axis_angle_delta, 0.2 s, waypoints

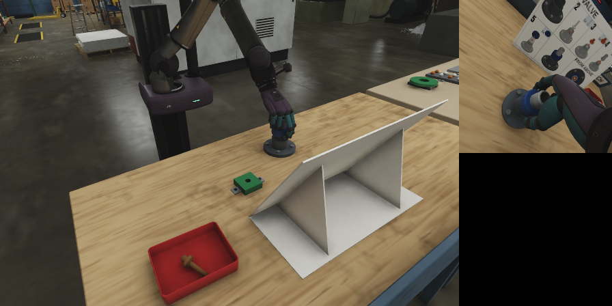R 542 248 934, -2 0 -100, 99 10 -2, 64, tips 15 7 124, 24 86 126, 6 86 126, -10 41 65, -21 40 59. Base. Camera 1182 -214 1374, -76 33 -56, 42 91 -4

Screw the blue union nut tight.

position: 0.1 0.2 0.5; rotation: 0.01 -0.03 1.00 21.7; thumb: 0.0 0.0 0.0; index: 0.0 0.0 0.0; middle: 0.0 0.0 0.0; ring: 0.0 0.0 0.0; little: 0.0 0.0 0.0
base: 0.0 0.0 0.0
